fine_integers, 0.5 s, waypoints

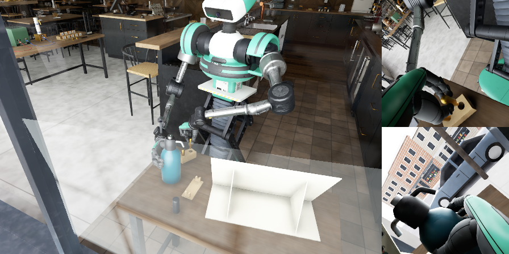R 520 78 125, 10 99 0, 99 -10 0, 85, tips 15 -9 124, 21 91 126, 4 92 126, -12 91 122, -28 91 109. L 335 42 104, 0 -1 -100, 34 94 -1, 10, tips 15 -33 124, 24 -58 126, 6 -58 125, -10 -42 56, -22 -42 51. Base. Camera 1124 704 802, -66 -55 -52, -65 76 2
51992,7772,12533,-12856,-11611,-12836,8504,1463,-863,12387,2061,9096,12582,389,9185,12587,-1240,9074,12172,-2792,9058,10879,33466,4235,10354,-5466,-30935,85,1006,1499,-3283,12408,2385,-5796,12560,572,-5782,12481,-1024,-4165,5641,-2180,-4158,5077,0,0,0

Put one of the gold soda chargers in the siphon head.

51991,7776,12565,-12872,-11597,-12813,7027,1622,90,12599,2046,8427,12620,391,8986,12584,-1266,8718,12187,-2790,9046,10891,36813,4690,22115,3523,-31102,-231,0,1599,-4482,12008,2226,-5087,12333,553,-5372,12291,-1024,-4365,5541,-2145,-4160,5061,4,13,2
